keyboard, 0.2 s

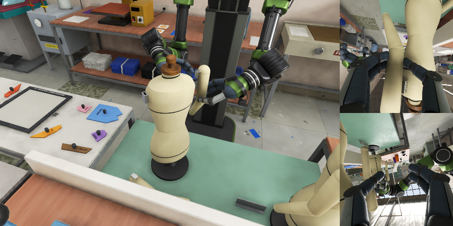R 72 435 738, 82 43 -39, 48 -12 87, 52, tips 0 -35 145, 12 34 146, -12 34 146. L 116 409 569, -81 52 29, -31 5 -95, 26, tips 0 21 144, 12 -22 146, -12 -22 146. Base. Camera 742, 0 65 76, 100 -1 0

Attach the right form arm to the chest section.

L> a4 f1 s1 x15
